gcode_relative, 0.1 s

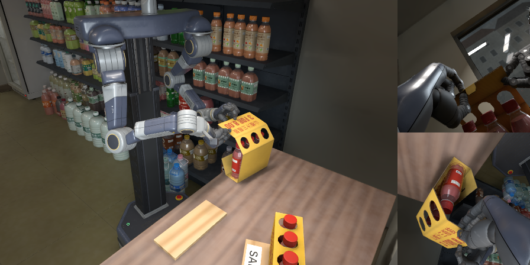R 421 92 205, 0 100 0, -19 0 -98, 0, tips 13 41 124, 19 52 125, 3 52 125, -10 40 59, -21 40 54. L 380 180 211, 97 1 -24, -24 0 -97, 0, tips 18 -41 105, 20 -56 107, 6 -45 63, -10 -43 56, -22 -42 51. Base. Camera 1093 -604 735, -68 55 -48, 63 78 1

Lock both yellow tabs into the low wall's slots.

T1 M100 (little) -0.3 0.8 -1.2
T2 G91 G1 X0.0 Y0.0 Z0.0 A0.0 B0.0 C0.0 S0.5
T2 M100 (thumb) 0.3 1.9 0.0
T2 M100 (index) -0.3 -1.7 0.1
